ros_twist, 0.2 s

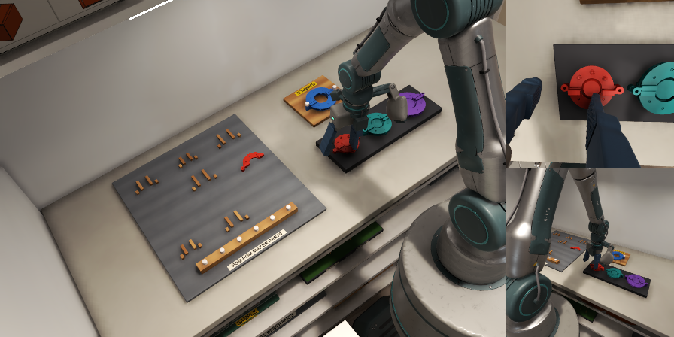R 449 -49 45, 0 3 -100, -34 -94 -3, 69. Base. Camera -143 602 1074, 54 -30 -78, -60 -79 -11

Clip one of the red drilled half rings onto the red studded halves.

twist: {linear: {x: 0.002, y: 0.002, z: 0.039}, angular: {x: 0.00, y: 0.00, z: 0.00}}
gripper: {position: 0.069}
cmd_vel: {linear: {x: 0.000, y: 0.000}, angular: {z: 0.00}}
